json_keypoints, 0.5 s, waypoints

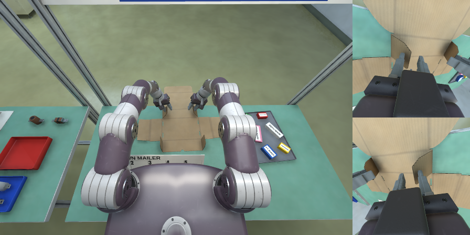R 589 -110 78, -1 35 -94, 5 -94 -35, 36. L 586 59 75, 0 -35 -94, 5 -93 35, 37. Base. Head 0 58. Camera 13 0 884, 53 0 -85, 0 -100 0
{"right": {"points": [590.4, -152.0, 190.6, 587.5, -83.7, 88.0, 590.3, -136.4, 68.3]}, "left": {"points": [586.1, 101.4, 187.4, 587.6, 32.6, 85.0, 584.8, 85.6, 65.1]}, "base": [0.0, 0.0, 0.000], "head": [0.001, 1.013]}

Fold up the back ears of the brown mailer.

{"right": {"points": [589.1, -130.8, 150.9, 586.1, -60.0, 50.0, 588.8, -112.0, 29.0]}, "left": {"points": [587.3, 80.9, 148.0, 589.5, 9.3, 47.7, 586.9, 61.6, 26.3]}, "head": [0.001, 1.011]}
